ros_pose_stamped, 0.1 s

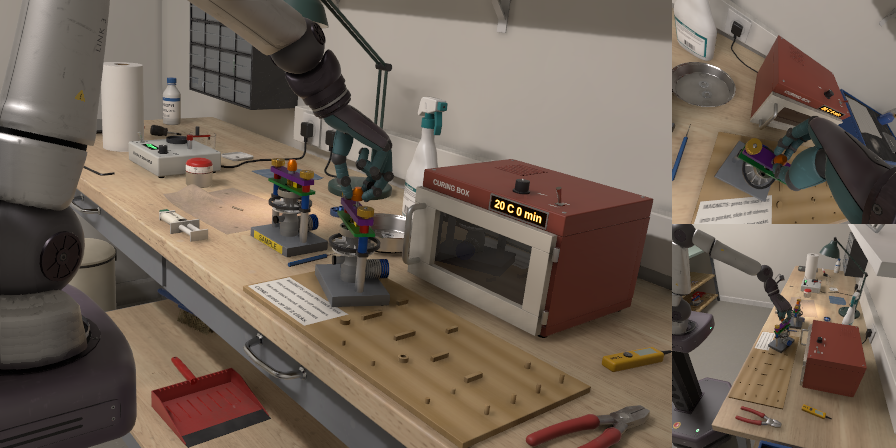R 566 106 171, -3 1 -100, 91 -41 -3, 10, tips 15 33 124, 24 58 125, 6 59 125, -10 44 56, -22 42 51. Base. Camera -97 -702 456, 58 75 -31, 80 -59 7
pose: {position: {x: 0.5663, y: 0.1063, z: 0.1711}, orientation: {x: -0.840, y: -0.542, z: 0.010, w: 0.013}}
gripper: {position: 0.0101}
thumb: {thumb_x: 0.0151, thumb_y: 0.0334, thumb_z: 0.1241}
index: {index_x: 0.0241, index_y: 0.0576, index_z: 0.1248}
middle: {middle_x: 0.0057, middle_y: 0.0593, middle_z: 0.1251}
ring: {ring_x: -0.0098, ring_y: 0.0436, ring_z: 0.0557}
little: {little_x: -0.0221, little_y: 0.0417, little_z: 0.0508}
base: {forward: 0.0000, left: 0.0000, turn_left: 0.000}

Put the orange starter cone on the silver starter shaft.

pose: {position: {x: 0.5665, y: 0.1062, z: 0.1683}, orientation: {x: -0.840, y: -0.542, z: 0.011, w: 0.013}}
gripper: {position: 0.0000}
thumb: {thumb_x: 0.0162, thumb_y: 0.0407, thumb_z: 0.1219}
index: {index_x: 0.0226, index_y: 0.0537, index_z: 0.1235}
middle: {middle_x: 0.0056, middle_y: 0.0555, middle_z: 0.1233}
ring: {ring_x: -0.0099, ring_y: 0.0437, ring_z: 0.0554}
little: {little_x: -0.0218, little_y: 0.0417, little_z: 0.0509}
